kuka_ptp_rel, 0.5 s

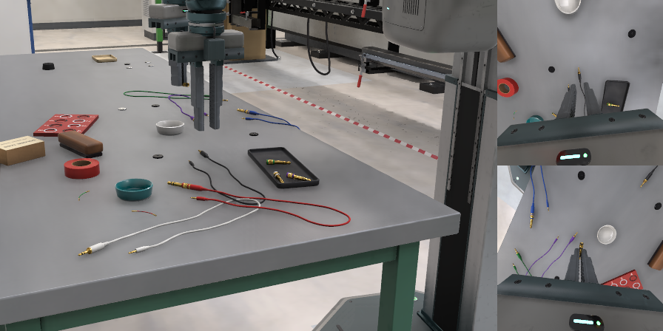R joints 96 30 -101 102 -87 81 -56, 600 -120 97, 0 0 -100, 80 60 0, 5. L joints 91 35 -98 105 -92 82 -8, 592 161 70, 0 0 -100, -98 -21 0, 19. Torso joints 711. Base. Camera 822 1342 387, -24 -92 -32, -97 25 1

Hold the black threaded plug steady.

R: GRIP(0.0)
L: PTP_REL {A1 -3.77, A2 -1.46, A3 -1.33, A4 -1.92, A5 -3.45, A6 -2.64, A7 -0.81}
